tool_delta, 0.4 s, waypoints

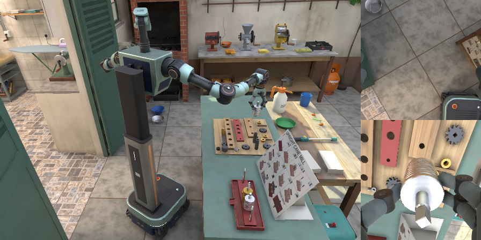R 494 842 1470, 0 100 -2, 98 0 20, 39, tips 0 -28 144, 12 27 146, -12 28 146. L -345 791 2219, 26 90 35, 81 0 -59, 126, tips 0 75 145, 12 -74 147, -12 -74 147. Base. Camera 1100, -2 53 85, 100 4 0

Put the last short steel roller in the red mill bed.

R495500498500500500485t500532486i500474491m500473491 L498503497500500500500 B423467375
